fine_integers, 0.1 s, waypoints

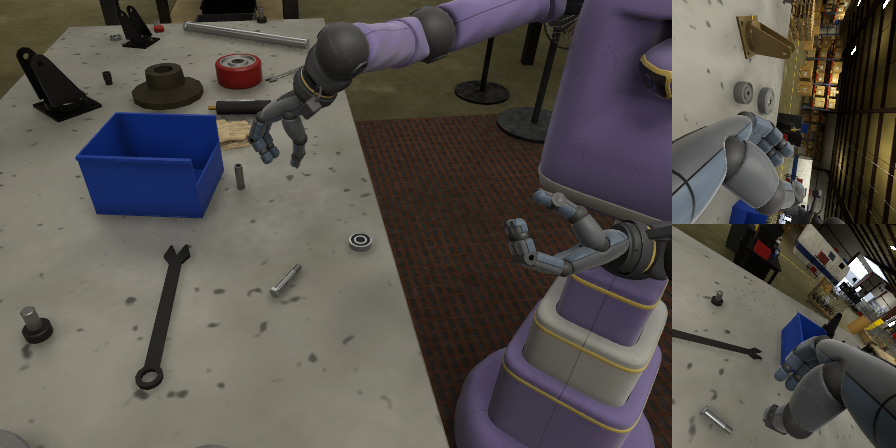R 617 -466 1195, 0 1 -100, 20 -98 -1, 29, tips 17 18 105, 26 63 107, 7 63 107. L 603 -79 1252, 15 -83 53, -82 20 54, 30, tips 17 -18 105, 26 -63 107, 7 -63 107. Camera 1118 49 1612, -61 -50 -61, -63 78 0
61693,-46625,119475,-31173,-3166,33,2932,1667,1770,10537,2632,6263,10654,718,6263,10654,60257,-7945,125156,9926,-3603,9592,2980,1691,-1754,10529,2632,-6295,10652,718,-6295,10651

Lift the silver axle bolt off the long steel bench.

61694,-46655,119077,-31112,-3206,90,2879,1680,1727,10562,2632,6188,10680,718,6188,10680,60206,-7971,124804,9960,-3736,9573,2968,1697,-1681,10565,2632,-6233,10677,718,-6233,10677
